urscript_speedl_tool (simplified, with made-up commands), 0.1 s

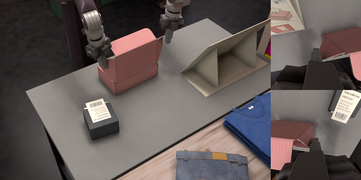R -147 844 996, 9 99 5, -64 10 -76, 0. L 139 846 1169, -10 99 -4, -97 -11 -23, 0. Base. Camera 1029, -1 71 71, 100 1 0

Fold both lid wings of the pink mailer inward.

right: speedl(in_tool([0.077, -0.020, -0.005, -0.02, 0.00, -0.27]), a=5)
right: rq_move(255)
left: speedl(in_tool([0.002, 0.049, 0.000, 0.00, 0.07, -0.25]), a=5)
left: rq_move(247)
set_base([0.000, 0.000, 0.00])
